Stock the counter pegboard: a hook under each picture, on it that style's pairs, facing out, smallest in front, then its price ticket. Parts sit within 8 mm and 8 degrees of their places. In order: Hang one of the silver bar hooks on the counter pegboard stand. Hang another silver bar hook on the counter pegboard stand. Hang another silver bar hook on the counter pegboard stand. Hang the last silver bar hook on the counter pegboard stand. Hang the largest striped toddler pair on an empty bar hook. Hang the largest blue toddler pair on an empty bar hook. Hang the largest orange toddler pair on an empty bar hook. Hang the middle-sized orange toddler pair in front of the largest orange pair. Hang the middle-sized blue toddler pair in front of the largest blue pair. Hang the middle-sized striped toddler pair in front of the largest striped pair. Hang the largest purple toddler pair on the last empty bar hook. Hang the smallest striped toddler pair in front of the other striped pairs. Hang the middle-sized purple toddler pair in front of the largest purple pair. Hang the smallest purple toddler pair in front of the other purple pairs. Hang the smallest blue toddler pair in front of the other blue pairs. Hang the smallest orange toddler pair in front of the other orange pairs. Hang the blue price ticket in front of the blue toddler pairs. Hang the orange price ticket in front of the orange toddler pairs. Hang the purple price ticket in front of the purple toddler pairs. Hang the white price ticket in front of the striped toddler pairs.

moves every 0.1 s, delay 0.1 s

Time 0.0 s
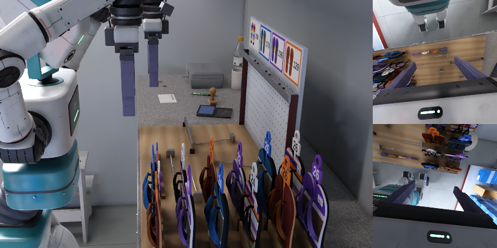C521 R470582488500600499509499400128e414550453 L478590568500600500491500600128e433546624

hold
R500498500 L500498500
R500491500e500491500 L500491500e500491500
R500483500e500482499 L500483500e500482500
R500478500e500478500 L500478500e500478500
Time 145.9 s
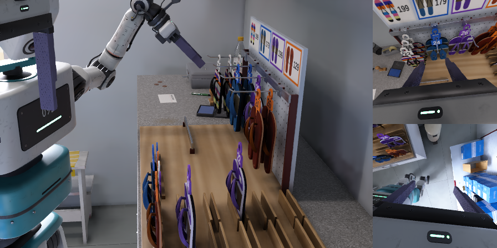C521 R442561402500600499472499404128e377528390 L514589613569572507510500401068e430603629

L499512448499500501500
L499511448499500502500
L499511448
L498510448499501502500
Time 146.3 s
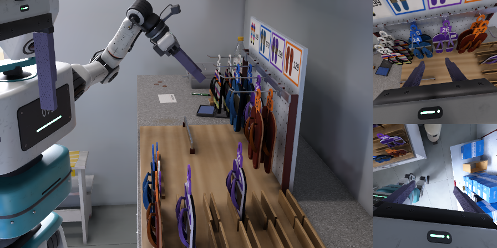C521 R442561402500600499472499404128e377528390 L514595590568573507511500401068e434596629

L497508447
L497507447
L497506448499501501500
L496505448499501502500e535461477
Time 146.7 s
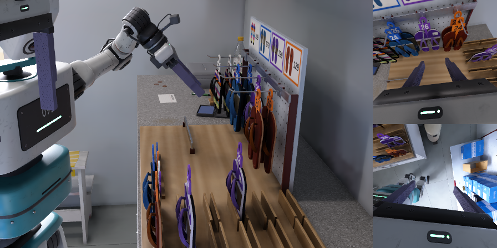C521 R442561402500600499472499404128e377528390 L512599567567574507510500401068e446584625

L496505448e534458471
L495504448500500501500
L494504448
L494504448499501501500
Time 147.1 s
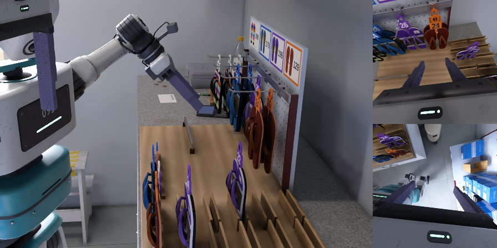C521 R442561402500600499472499404128e377529390 L510601544565576507510501401068e462566612

L493504447
L493503447e524472448
L493504448e519475447
L492503449
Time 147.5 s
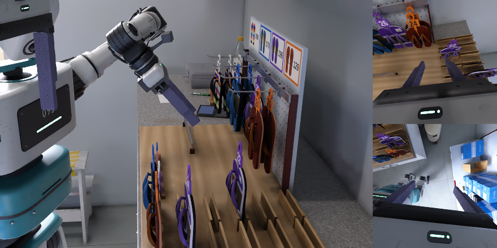C521 R442561402500600499472499404128e377529390 L507603521564576507510500400068e475552590

L492503448
L491503448
L491503448
L491504448e500493446
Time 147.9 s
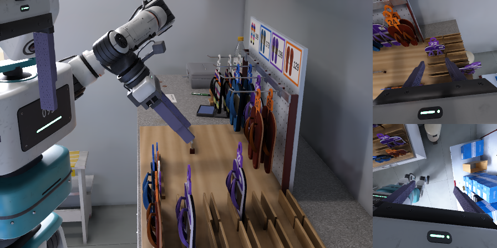C521 R442561402500600499472499404128e377529390 L503604498564576507510500401068e481545565

L492504449
L493505451
L495506455
L498507466
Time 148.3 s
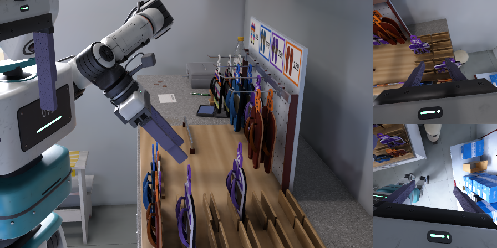C521 R442561402500600499472499404128e377529390 L499606475564576507510500400068e480544541

L501507478
L502505489
L502502497
hold
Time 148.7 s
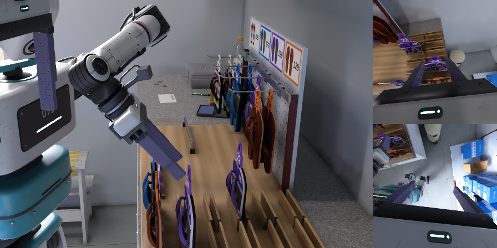C521 R442561402500600499472499404128e377529390 L498609464564576507510500400068e478546530

hold
hold
L504506501
L508512501
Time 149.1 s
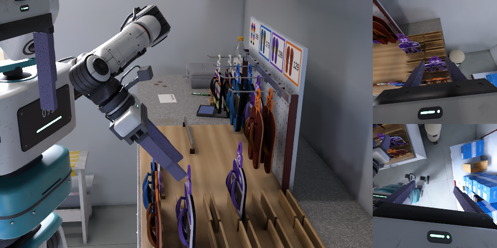C521 R442561402500600499472499404128e377529390 L499609464564576506509500400068e479546531

L513517502
L515519502
L513516501
L509510501
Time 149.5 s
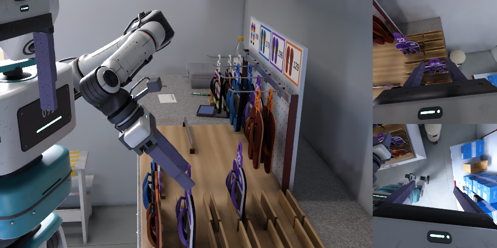C521 R442561402500600499472499404128e377529390 L504616465564576506509500400068e481550531

L504505501
hold
hold
L500499500500500500477
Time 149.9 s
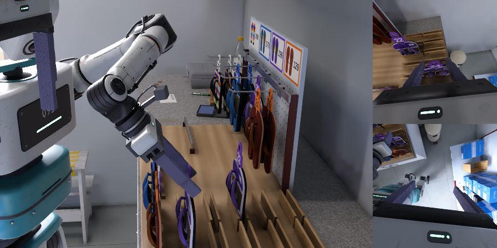C521 R442561402500600499472499404128e377529390 L506619465564576506509500400068e482551532

hold
hold
hold
hold
hold
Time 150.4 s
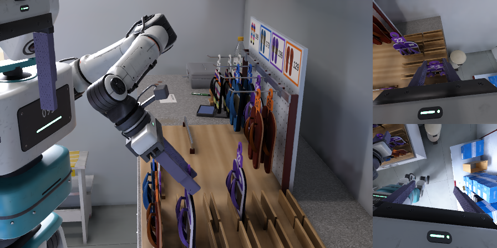C521 R442561402500600499472499404128e377529390 L506619465564576506509500400049e482551532

hold
L499500500500500500495
hold
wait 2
L500492500
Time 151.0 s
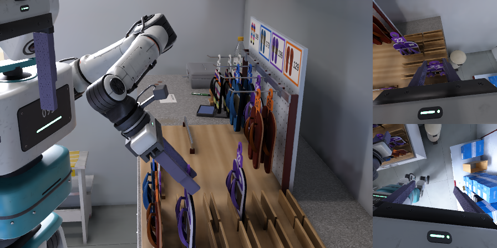C521 R442561402500600499472499404128e377529390 L506619465564576506509500400049e482551532

L500483500
L500476500
L500474501
L501479507
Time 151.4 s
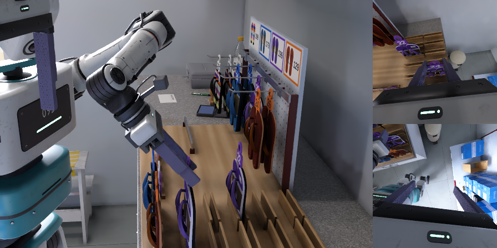C521 R442561402500600499472499404128e377529390 L506612465564577506509500400049e481549533

L503487516
L505492532
L506494546e503494547
L506495553
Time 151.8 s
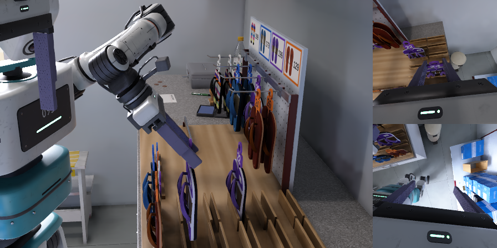C521 R442561402500600499472499404128e377529390 L507606473564576506509500400049e481546542

L506496554
L507496553
L507496554
L507496554
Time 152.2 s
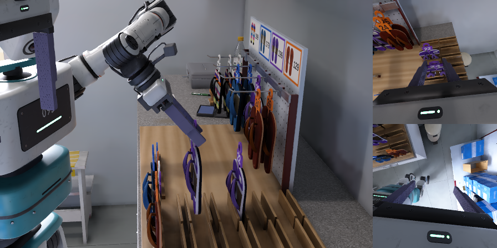C521 R442561402500600499472499404128e377529390 L510604496564576505509499400049e481546566

L507496554e484513555
L508495554e479516553
L508495554501499500500e477520550
L507495554
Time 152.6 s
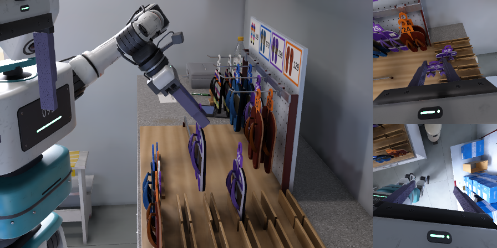C521 R442561402500600499472499404128e377529390 L514602520564576505509499400049e475553592

L507495554501499500500
L507495553
L506495553
L505495554
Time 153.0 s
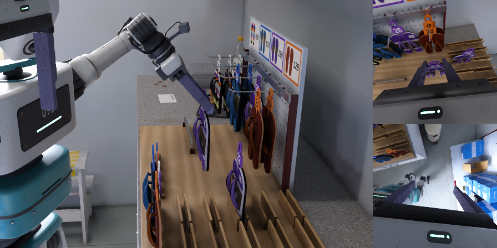C521 R442561402500600499472499404128e377529390 L518600547564576506510500400049e459570616

L506496553
L508496551
L510496546500500500500
L512498534
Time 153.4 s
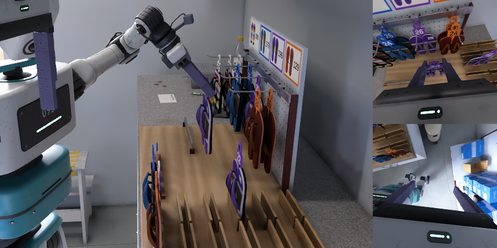C521 R442561402500600499472499404128e377529390 L521598568564576506510500400049e449581624

L513498522
L509499510
hold
L501499500
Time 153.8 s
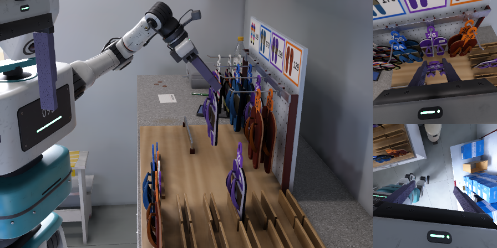C521 R442561402500600499472499404128e377529390 L526597578564577506510500400049e445586626

hold
hold
hold
L506500500
L513500501
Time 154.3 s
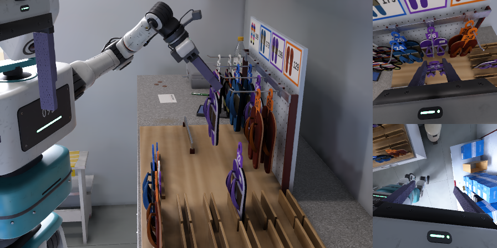C521 R442561402500600499472499404128e377529390 L526597578564576506510500400049e445585626

L521501502
L528501503
L531501503
L531502503
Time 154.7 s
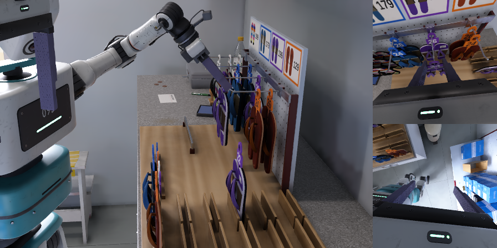C521 R442561402500600499472499404128e377529390 L535597579564577506510500400049e449583624

L530504503e508490495
L526504503
L518503503
L510505501
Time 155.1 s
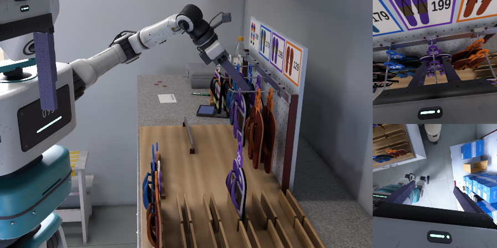C521 R442561402500600499472499404128e377529390 L548599580564577506510500400049e453579621

L504503500
hold
hold
hold
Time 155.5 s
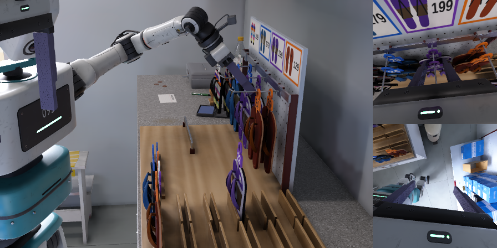C521 R442561402500600499472499404128e377529390 L551601581564576506510500400049e454578621

hold
L500500500500500500512
hold
hold
hold
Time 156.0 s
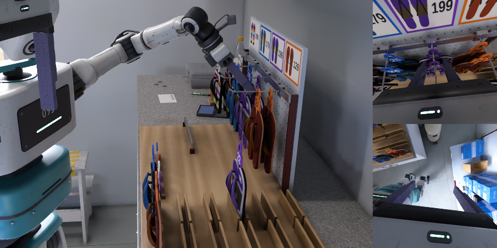C521 R442561402500600499472499404128e377529390 L551601581564576506510500400059e454578621

hold
hold
hold
hold
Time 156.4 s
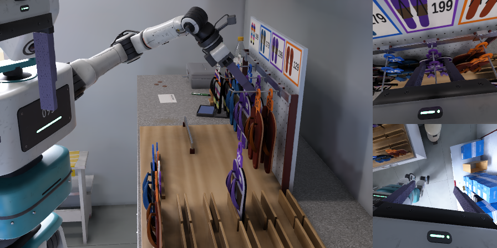C521 R442561402500600499472499404128e377529390 L551601581564576506510500400061e454578621

L495494500
L488486498500500500507
L480476493
L474470487499499501500
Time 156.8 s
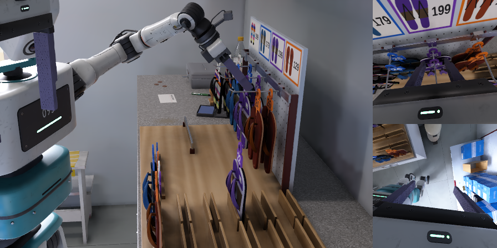C521 R442561402500600499472499404128e377529390 L547596580564576506510500400061e454578621

L475470474
L480476462499498501500
L485485453499497502500
L488493450499497503500e520471477
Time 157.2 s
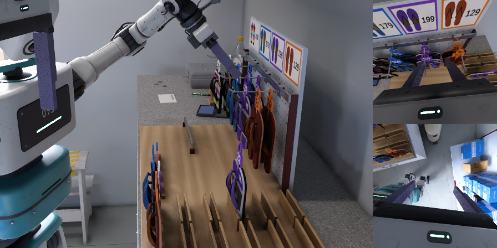C521 R442561402500600499472499404128e377529390 L537584567563577507512499401068e457572618

L487503449499496503500e519472475
L485510450499496504500
L485518452499497504500
L486522453499498504500
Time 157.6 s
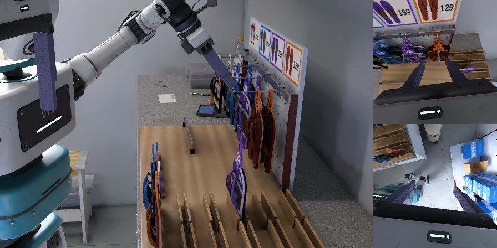C521 R442561402500600499472499404128e377529390 L530586545559580510518499402068e466560606

L490524454
L494525453500501500500e518489469
L498526453501503498500
L501526454501505496500
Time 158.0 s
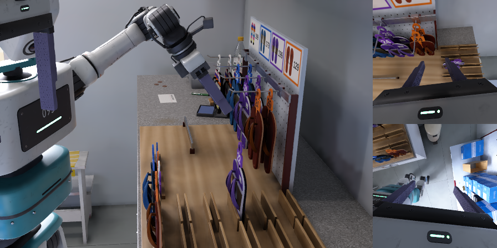C521 R442561402500600499472499404128e377529390 L526597524557581510519499402068e475554592

L504527456501506496500
L506526461501505496500
L508522472500504497500
L508516483499503498500
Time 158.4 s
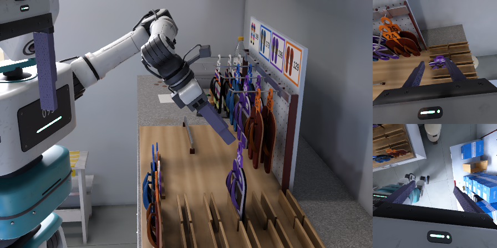C521 R442561402500600499472499404128e377529390 L528609506563577508512501401068e483554577

L505509493
L502504499
hold
L501500500
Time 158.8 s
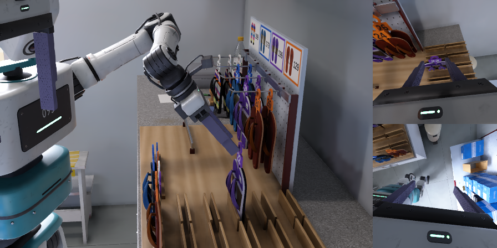C521 R442561402500600499472499404128e377529390 L530613503564577506510500400068e485556574

hold
hold
hold
L503505501
L508511501
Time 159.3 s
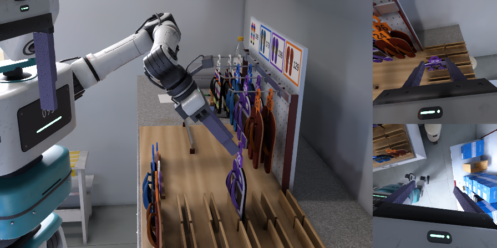C521 R442561402500600499472499404128e377529390 L530613503564577506510500400068e485556574

L513517501e503505499
L516519502
L513516502
L509511501
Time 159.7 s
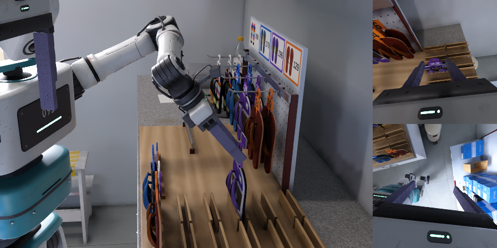C521 R442561402500600499472499404128e377529390 L535619503564577506510500400068e486559574

hold
hold
L500500500500500499477
L500500500
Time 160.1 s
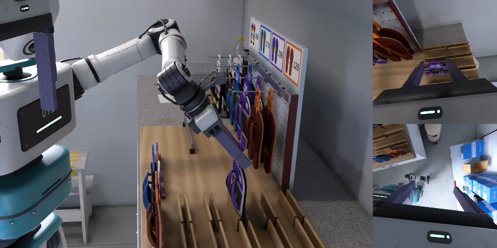C521 R442561402500600499472499404128e377529390 L537622503564577506510500400068e487560574

hold
hold
hold
hold
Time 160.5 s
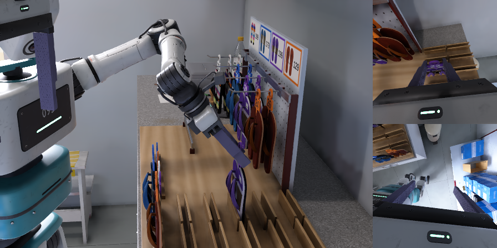C521 R442561402500600499472499404128e377529390 L537622504564576506510500400049e487560574

hold
L500500500500500501495
hold
hold
hold
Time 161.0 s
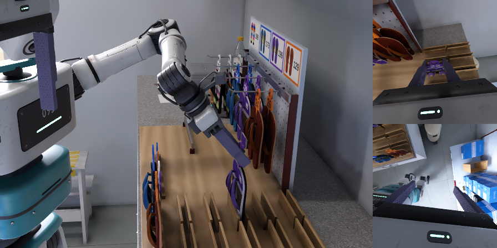C521 R442561402500600499472499404128e377529390 L538622504564577506510500400049e487560574

L499492500
L500483500
L500476500
L499474501
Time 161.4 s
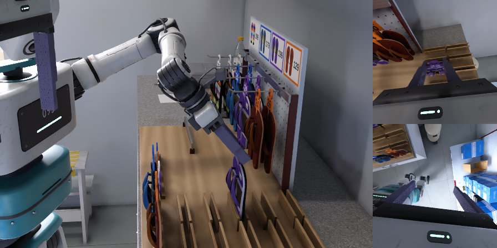C521 R442561402500600499472499404128e377529390 L537619503564577506510500400049e487559574

L499479506
L497486514500500499500
L492490528500501499500
L489491541500502499500
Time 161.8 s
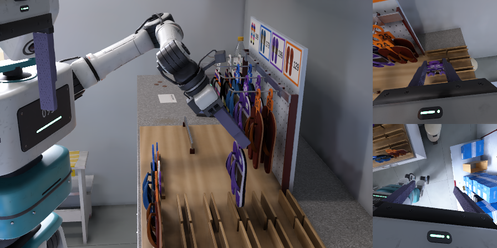C521 R442561402500600499472499404128e377529390 L537610506564577506510500400049e484556577

L487492549e476507549
L487493551e473511548
L488493550500500500500e471516545
L489492551e468519542
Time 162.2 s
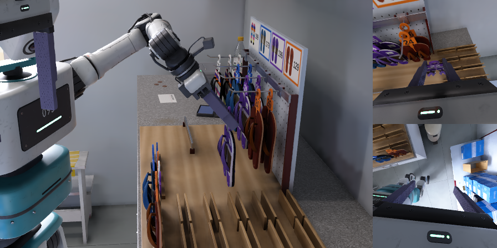C521 R442561402500600499472499404128e377529390 L532606527565576504507499400049e474560598

L490491552501499500500
L491491552502498501500
L492491552
L493491551
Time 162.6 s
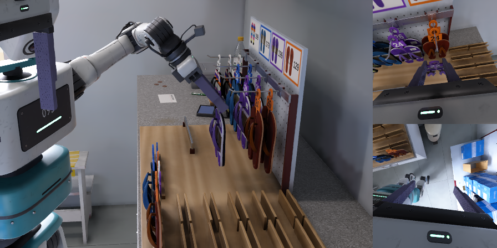C521 R442561402500600499472499404128e377529390 L527602550565576505508500400049e460570615

L494491549500499500500
L495491546500498501500
L498494536
L501496524
